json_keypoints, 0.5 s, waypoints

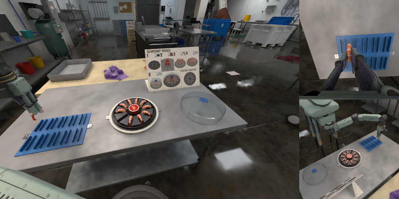R 696 428 972, 1 0 -100, -7 -100 0, 12. Base. Camera 240 -18 1313, 76 -17 -63, -21 -98 0
{"arm": {"points": [695.2, 427.3, 1091.7, 697.1, 443.7, 971.8, 695.0, 411.8, 971.6]}, "base": [0.0, 0.0, 0.000]}

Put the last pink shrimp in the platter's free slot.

{"arm": {"points": [667.9, 233.9, 1093.0, 675.0, 246.0, 973.0, 662.2, 222.3, 972.9]}}
